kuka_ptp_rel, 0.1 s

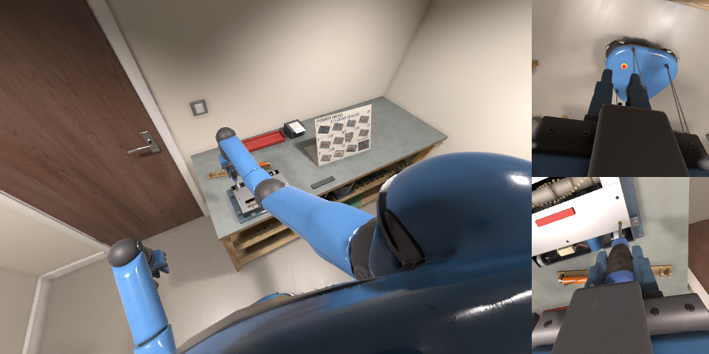R joints -5 46 49 0 -95 -167, 683 -160 1050, -1 0 -100, 13 99 0, 30. L joints 3 -2 114 0 -112 -3, 411 230 1003, 0 0 -100, 0 -100 0, 22. Torso joints 843. Base. Head -27 52. Camera 97 -34 1762, 55 -28 -79, -45 -89 0

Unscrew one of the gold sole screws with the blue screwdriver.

R: PTP_REL {A1 0.08, A2 -0.17, A3 0.38, A4 0.29, A5 -0.08, A6 11.02}
R: GRIP(0.1)
L: PTP_REL {A1 -0.01, A2 -0.04, A3 0.05, A4 0.00, A5 0.00, A6 0.01}
